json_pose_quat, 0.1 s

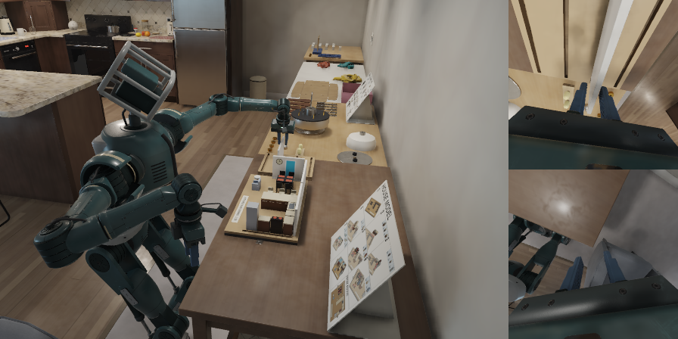R 351 -357 188, 0 1 -100, 61 -79 -1, 39. L 455 639 118, -1 26 -96, -100 1 1, 23. Base. Camera 669 -1097 855, -18 87 -46, 98 21 1
{"right": {"position": [0.351, -0.357, 0.188], "rotation": [0.004, -0.947, -0.322, 0.000], "gripper": 0.039}, "left": {"position": [0.455, 0.639, 0.118], "rotation": [0.091, -0.696, 0.706, 0.098], "gripper": 0.023}, "base": [0.000, 0.000, 0.000]}

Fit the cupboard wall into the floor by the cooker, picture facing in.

{"right": {"position": [0.351, -0.358, 0.188]}, "left": {"position": [0.455, 0.640, 0.114], "rotation": [0.091, -0.696, 0.705, 0.098]}}
